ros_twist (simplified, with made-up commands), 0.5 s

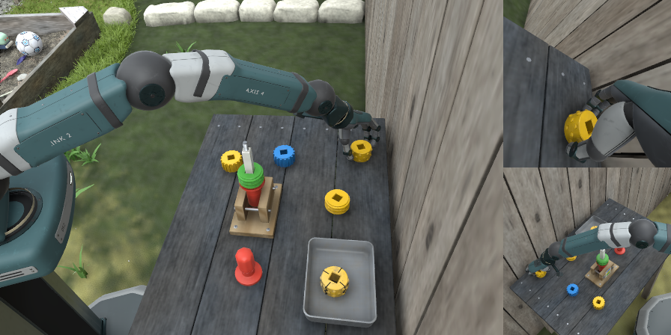R 822 115 802, 11 -22 -97, 89 45 0, 55, tips 15 13 124, 21 82 125, 4 84 125. Camera 481 -560 1533, 7 69 -72, 97 -22 -12

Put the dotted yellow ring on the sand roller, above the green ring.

twist: {linear: {x: 0.000, y: 0.000, z: 0.000}, angular: {x: 0.00, y: 0.00, z: 0.00}}
gripper: {position: 0.036}
thumb: {thumb_x: 0.000, thumb_y: 0.011, thumb_z: -0.001}
index: {index_x: 0.000, index_y: -0.011, index_z: -0.001}
middle: {middle_x: 0.000, middle_y: -0.011, middle_z: -0.001}
